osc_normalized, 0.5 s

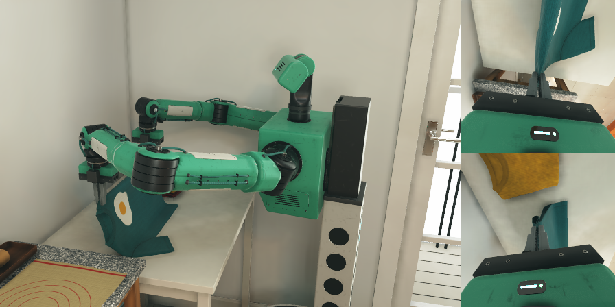R 634 -18 970, 1 0 -100, -99 -12 -1, 4. L 590 371 968, -1 0 -100, -99 -12 1, 4. Base. Camera -211 1498 1586, 30 -90 -32, -94 -33 3

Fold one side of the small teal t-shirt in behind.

[-0.001, -0.002, 0.024, 0.000, 0.000, 0.000, 0.94, -0.001, 0.000, 0.028, 0.000, 0.000, 0.000, 0.97, 0.000, 0.000, 0.000]
